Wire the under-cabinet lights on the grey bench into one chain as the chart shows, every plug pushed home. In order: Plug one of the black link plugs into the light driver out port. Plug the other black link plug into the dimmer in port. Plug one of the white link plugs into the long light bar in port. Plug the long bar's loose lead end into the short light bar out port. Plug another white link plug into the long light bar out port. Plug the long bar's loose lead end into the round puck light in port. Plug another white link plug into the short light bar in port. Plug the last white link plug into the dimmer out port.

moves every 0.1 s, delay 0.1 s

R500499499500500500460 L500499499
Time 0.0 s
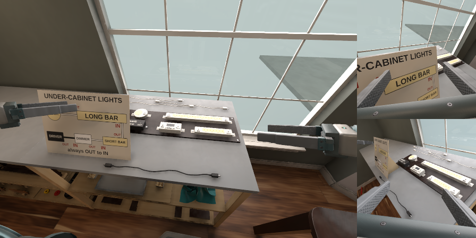C542 R567580324428545553569539561128e645617245 L400574351565535567576468443128e350611247 E509542

R499499506501500500460
R498499517502500499460
R492500533506499496460
R483500546512497493460
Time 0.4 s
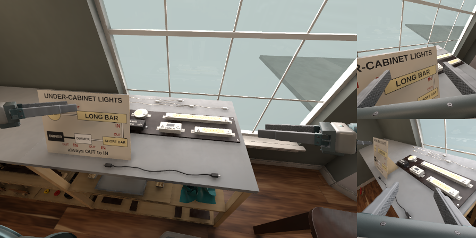C542 R567580329428545553569537562056e644617249 L400574351565535567576468443128e350611247 E509542

R474500553520495487469
R467500551527492482500
R462501545532490478500
R459501538534489475500
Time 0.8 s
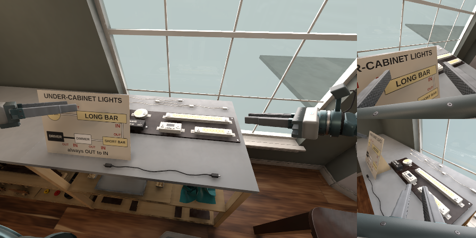C542 R558581344431543558568510573025e637618263 L400575351565535567576468443128e350611247 E509542

R457502532534487473500
R455502527532486471500
R453503522530485470500
R451504518529484470500e475495540
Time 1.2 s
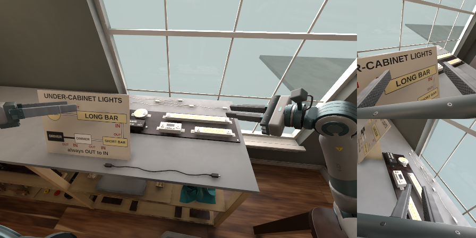C542 R546582353434541563555470578025e631619272 L400575351565535567576468443128e350611247 E509542

R450506514527482469500e475492540
R449507511525481469500e475488541
R448508507523479469500
R447509504522478469500
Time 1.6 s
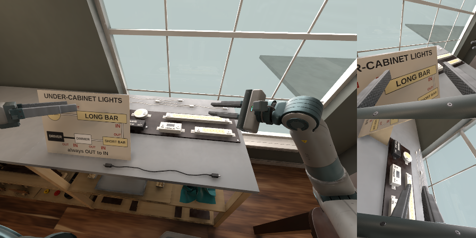C542 R530584358436545563525434571025e624617285 L400575351565535567576468443128e350611247 E509542

R446509501521476469500
R446510498519474469500
R447512495518473469500
R447513492517471470500
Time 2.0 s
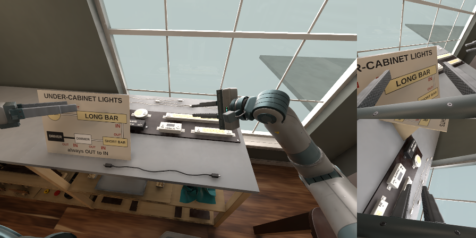C542 R511588359437554556477418553025e614607302 L401575351565535567576468443128e351611247 E509542

R447513490516470472500
R448513487515468473500
R449514485514467474500
R450515484514466476500
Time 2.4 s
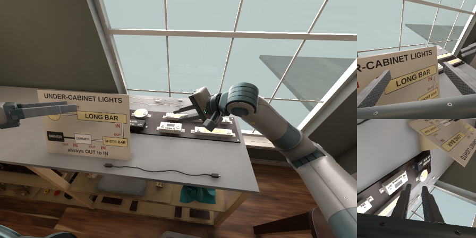C542 R494592356438564545440424525025e605597313 L401575351565535567576468443128e351611247 E509542

R450515482514464478500e462474528
R451515481514463479500e462477525
R453516479514462481500
R454516478515462482500
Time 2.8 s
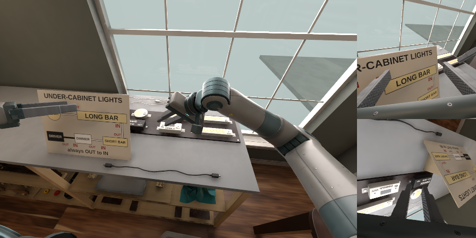C542 R481597351439572533422438492025e597591320 L401575351565535567576468443128e351611247 E509542

R456517477515462485500
R457517477516461486500
R458517476516461488500
R459517476517461490500
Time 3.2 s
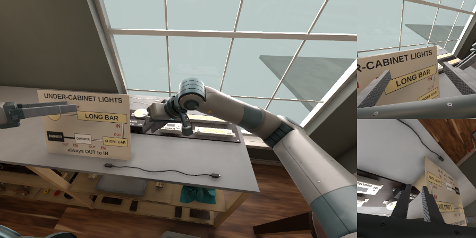C542 R467603344441578521425456451025e585585325 L401575351565535567576468443128e351611247 E509542

R460518476518460492500
R461519475519460493500
R460522474521461495500e466502504
R459525472521462497500
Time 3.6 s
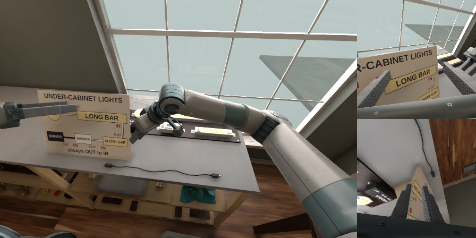C542 R454609337442581511450475417025e575581328 L401575351565535567576468443128e351611247 E509542

R456530472520465498500
R455534472517471499500
R458535477513479500500
R464533483
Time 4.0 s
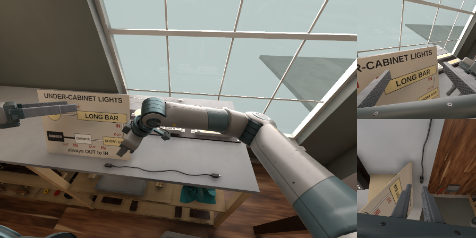C542 R440618329441580506484495401025e564583329 L401575351565535567576468443128e351611247 E509542

R475525490504494501500
R486515494
hold
hold
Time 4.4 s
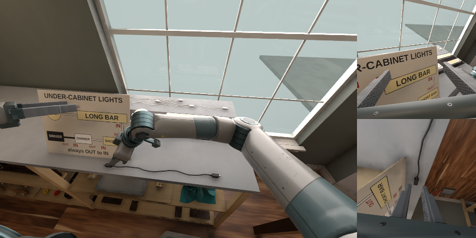C542 R432626326440580505492500400025e556587328 L401575351566535567576468443128e351611247 E509542

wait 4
R501498498
hold
hold
hold
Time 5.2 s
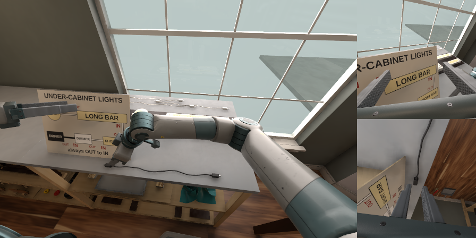C542 R432626326440580505492500400025e556588327 L401575351566535567576468443128e351611247 E509542

R501500499
R496506500
R490515501
R482524502
R478530502e480502498
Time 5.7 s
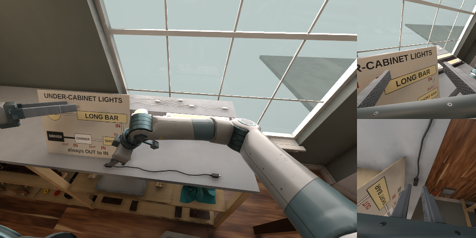C542 R429630326440580505491500400025e554589327 L401575351566535567576468443128e351611247 E509542

R478529501
R482524502
R487518501
R491513500
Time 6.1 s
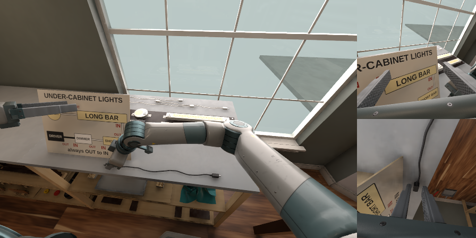C542 R424638327440580505492500400025e549590326 L401575351566535567576468443128e351611247 E509542

hold
hold
hold
R500499499500500500474
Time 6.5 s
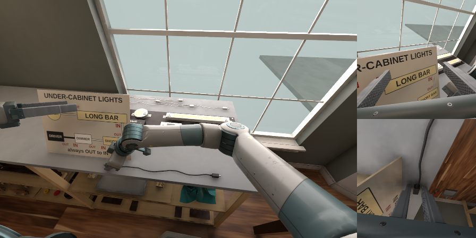C542 R422640327440580505491500400025e547591325 L401574351566535567576468443128e351611247 E509542

hold
hold
hold
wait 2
R505491499
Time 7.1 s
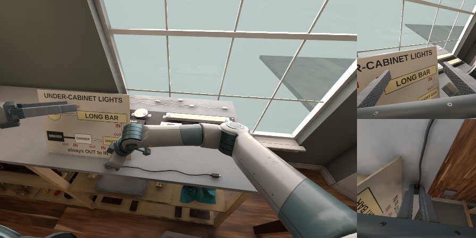C542 R421640327440580505491500400013e547591325 L401574351566535567576468443128e351611247 E509542

R510481501
R522468504496503499500
R532458508490506498500
R539454511481512497500
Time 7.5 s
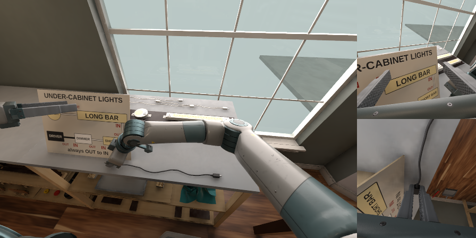C542 R425635328440580505490498401013e549589327 L401574351566535567576468443128e351611247 E509542

R542454513473517495500
R542458514467521494500
R541461514465524492500
R540464515465525491500
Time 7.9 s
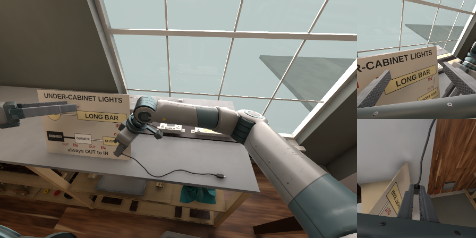C542 R439620333445583490468468411013e559580330 L401574351566535567576468443128e351611247 E509542

R539465517465526490500
R538466519466527490500
R537467521467528490500
R536469524468529490500
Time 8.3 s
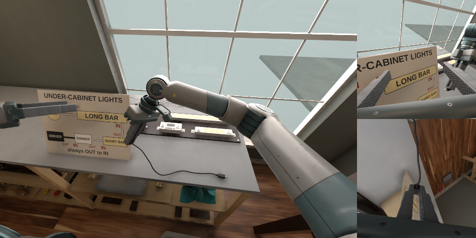C542 R449611338448582476445447436013e563576331 L401574351566535567576468443128e351611247 E509542

R535470526468529489500
R533472530469530489500
R532474533470531489500
R529477536472533490500
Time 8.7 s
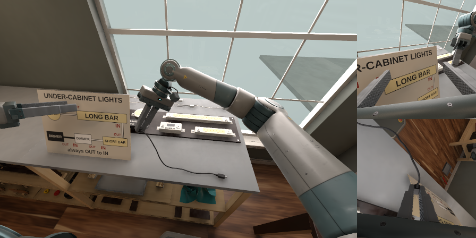C542 R460602347448578465424439478013e567571331 L401574351566535567576468443128e351611246 E509542

R525480539473534490500
R520485543473534491500
R514491546474535492500
R505498548474536493500
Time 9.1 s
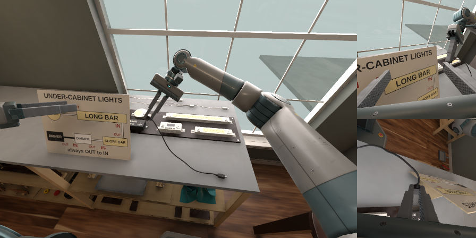C542 R468596361442572462419450530013e569566332 L401574351565535567576468443128e351611246 E509542

R496505547475536493500
R486513543476537494500
R478519538476537495500
R473525533476538497500
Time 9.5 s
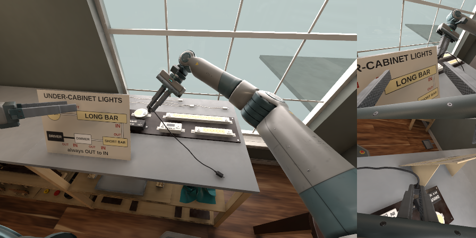C542 R465599375433567467436470570013e564566332 L401574351565535567576468443128e351611246 E509542

R469529527476537498500
R467533522478535499500
R465536517481531499500
R468537511486524500500
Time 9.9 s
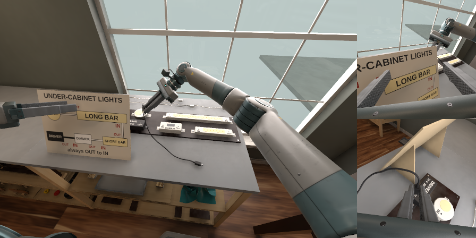C542 R456607383425562477463489592013e560571331 L401574351565535567576468443128e351611246 E509542

R473536507490517500500
R481531503
R489524501
R495515499
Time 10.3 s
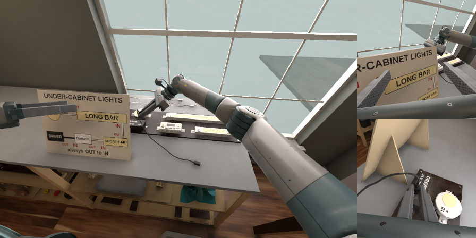C542 R448618386421560484480500598013e555578330 L401574351566535567576468443128e351611246 E509542

hold
hold
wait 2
R501503500
R501508501
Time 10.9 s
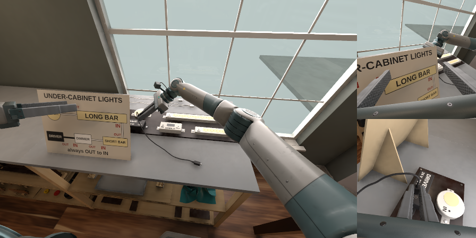C542 R447621386421560485481500598013e554580329 L401574351566535567576468443128e351611246 E509542

R501511501
R500512501
R501511500
R501511499
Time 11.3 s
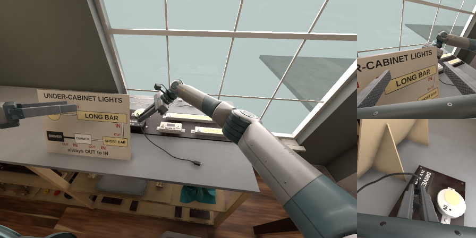C542 R447625386421560485481500598013e552581329 L401574351566535567576468443128e351611246 E509542

R501510498
R501512499
R501513499
R501515499
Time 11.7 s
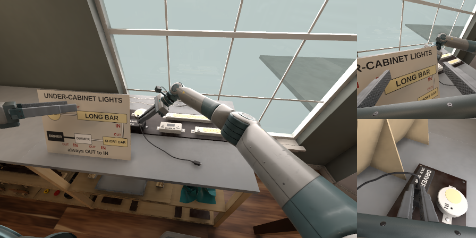C542 R447627387421559485481500598013e551583329 L401574351566535567576468443128e351611247 E509542

R501513499
hold
hold
hold
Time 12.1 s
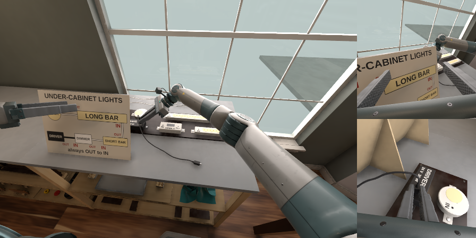C542 R446628387420558485481500598013e550584329 L401574351566535567576468443128e351611247 E509542

R501505499
R501500499
R501498499
R501497499
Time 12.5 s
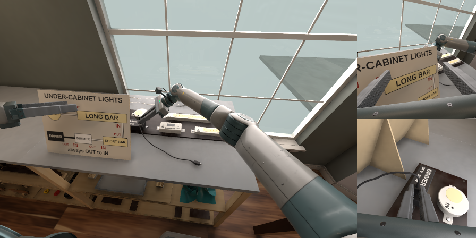C542 R446628387421559484481500598013e550583329 L401575351566535567576468443128e351611247 E509542

hold
hold
hold
hold
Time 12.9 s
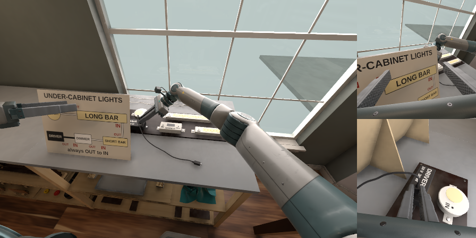C542 R447628386422560484481500598013e551583328 L401574351566535567576468443128e351611246 E509542

R501497498500500500513
hold
hold
hold
R501499499
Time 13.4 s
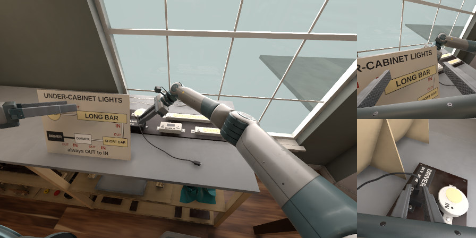C542 R447627386422560484481501598026e551582329 L401574351566535567576468443128e351611246 E509542

R501498499
R502497499
R504496499
R510492500
R520485502
R533477503500501500500
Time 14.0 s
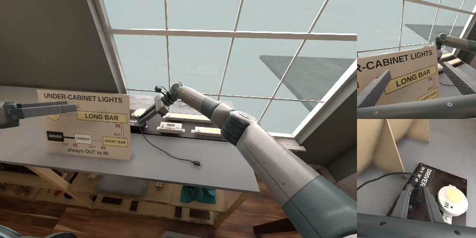C542 R447627387422560484481501598026e552582329 L401574351566535567576468443128e351611246 E509542

R549469503500501499500
R560466499498503492500
R569467494496506482500
R571473485493510471500
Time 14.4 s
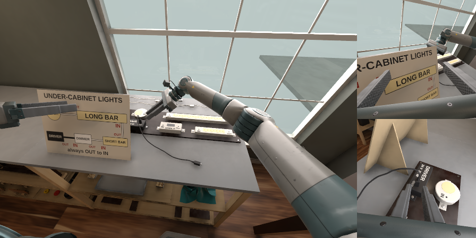C542 R462618388424563486483502599026e569575330 L401574351566535567575468443128e351611246 E509542

R570480476491512464500
R567487467491512460500
R563492458491512457500
R558497450492511456500
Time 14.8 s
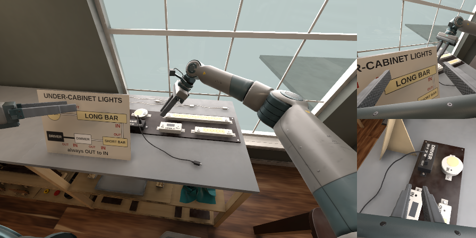C542 R481612382445582487496513599026e578561331 L401574351566535567575468443128e351611246 E509542

R554502444492510454500
R548506440494508454500e474453501
R542509438495507453500e462459501
R536512438497506453500
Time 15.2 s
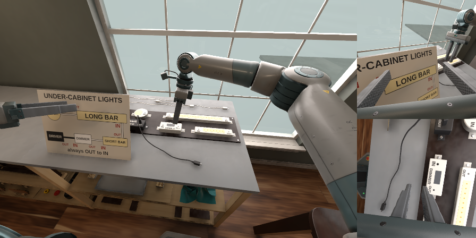C542 R497612366486598484515518597026e578544331 L401574351566535567576468443128e351611246 E509542

R530515438498506452500
R523519440499505455500e430485500
R517524443500505459500e426492498
R513529451501504467500e436503498
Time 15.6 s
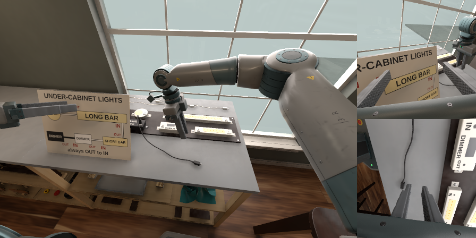C542 R507617348533592480528510595026e563535331 L401575351566535567576468443128e351611247 E509542

R511531461501503478500e458512499
R509527474e477516501
R507518485e491511501
hold
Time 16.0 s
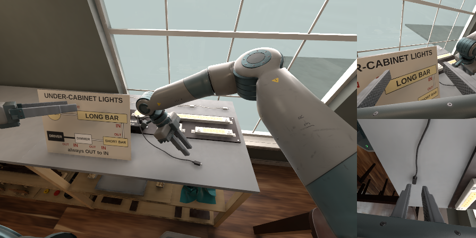C542 R511626335557579480534500594026e548537331 L401575351566535567576468443128e351611247 E509542

hold
hold
hold
hold
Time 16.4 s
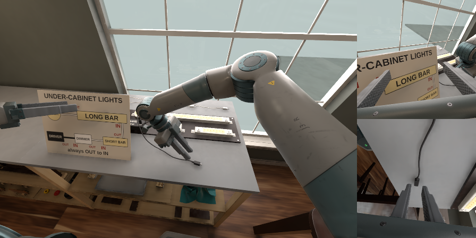C542 R512628333558579479534500594026e547538331 L401575351566535567576468443128e351611247 E509542

R506506498500499500500
R511512496
R517520493
R520524492
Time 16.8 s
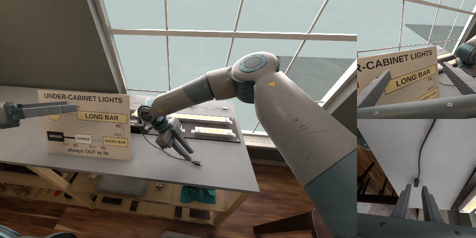C542 R513631333558579480533500594026e548539331 L401575351566535567576468443128e351611247 E509542

R520524492
R517521493
R513516495
R509511496
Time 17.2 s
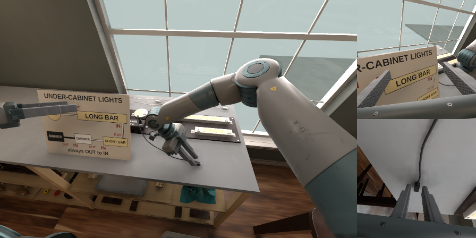C542 R519639330559579480533500594026e553543332 L401575351566535567576468443128e351611246 E509542

R506506497
hold
hold
R501499499500500500474
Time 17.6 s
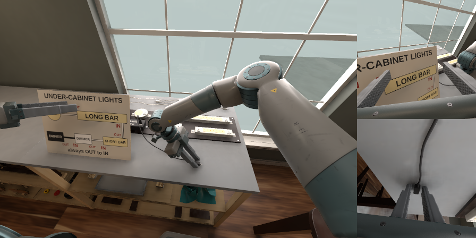C542 R521640330559579480533500594026e554544332 L401575351566535567576468443128e351611246 E509542

hold
hold
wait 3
R498491501
R495482503500500502500
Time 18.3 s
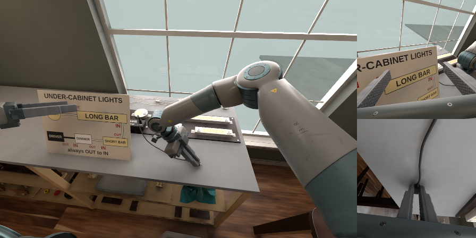C542 R521640330559578480533500594013e554544332 L401575351566535567576468443128e351611246 E509542

R486470510499499507500
R479462516498499513500
R471461523497499523500
R466463527496499532500
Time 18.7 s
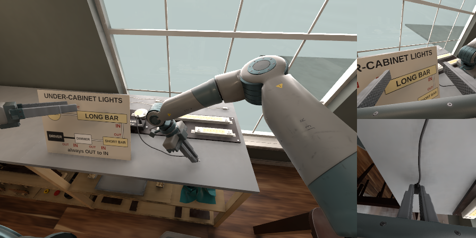C542 R517633333554581480532502595013e555540332 L401575351566535567576468443128e351611246 E509542

R462467531496500538500
R460469534497502541500
R459472537500505541500
R458473540504507541500
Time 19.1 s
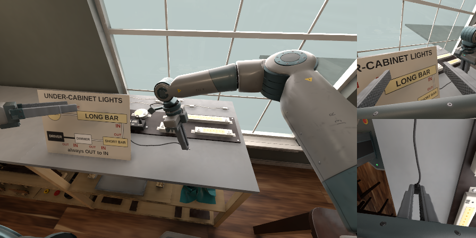C542 R504622343517595475528520594013e572539331 L401575351566535567576468443128e351611246 E509542

R458475543508509540500e543518495
R459477547512511539500
R461480549516512537500
R464483550519513535500
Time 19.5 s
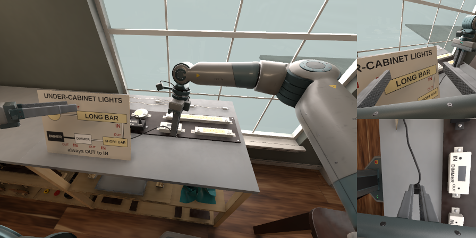C542 R492615355479596481527524593013e582542330 L401575351566535567576468443128e351611246 E509542

R467487551522512534500
R471492550524512532500
R477501545525510530500
R485511538524509526500
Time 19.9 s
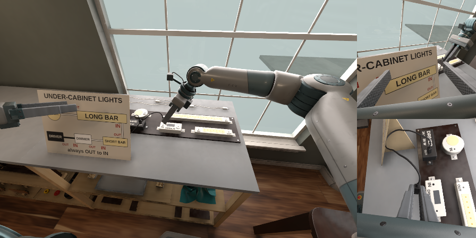C542 R481611373442581509533513594013e596554327 L401575351566535567576468443128e351611246 E509542

R492521526519506520500
R498528515514504515500
R500528505
R501524500
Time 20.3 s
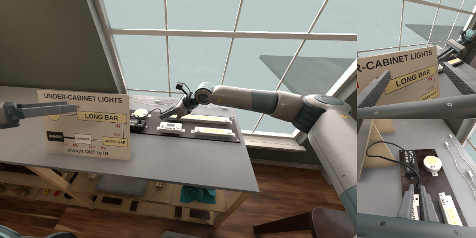C542 R478616382429565527537502593013e601565324 L401575351566535567576468443128e351611246 E509542

R501515499
hold
hold
hold
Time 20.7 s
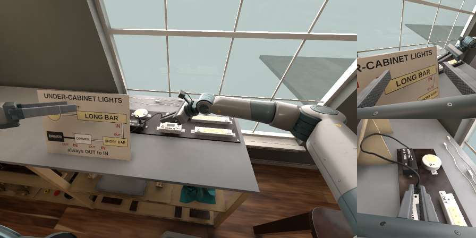C542 R478622382427561529538501593013e602571323 L401575351566535567576468443128e351611246 E509542

hold
hold
R501504500501500501500
R501509501502500502500
R502512501
